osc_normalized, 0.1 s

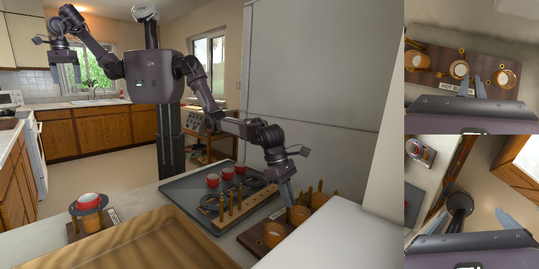R 373 -239 460, 0 0 -100, 0 -100 0, 110. L 477 667 94, 20 34 -92, 86 -52 0, 12. Base. Camera 1059 557 452, -93 -27 -26, -27 96 -1

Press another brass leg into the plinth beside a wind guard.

[-0.001, -0.004, 0.000, 0.000, 0.000, 0.000, -1.00, 0.004, -0.001, -0.020, 0.000, 0.000, 0.000, 1.00, 0.000, 0.000, 0.000]
